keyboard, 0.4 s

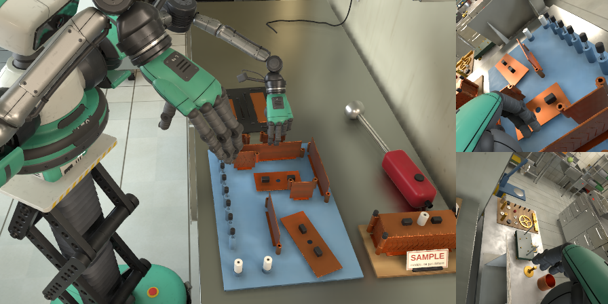R -37 413 483, 0 100 0, 90 0 -43, 96, tips 15 -12 123, 21 106 124, 4 106 125, -13 107 122, -28 104 102. L 146 885 1027, 0 100 0, -12 0 99, 31, tips 15 -24 125, 23 -70 126, 6 -70 125, -10 -40 66, -21 -39 60. Base. Camera 990, 1 68 73, 100 -1 0

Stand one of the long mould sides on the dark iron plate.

L> f22 x16 thumb 0 -7 0 index 0 9 0 middle 0 7 0
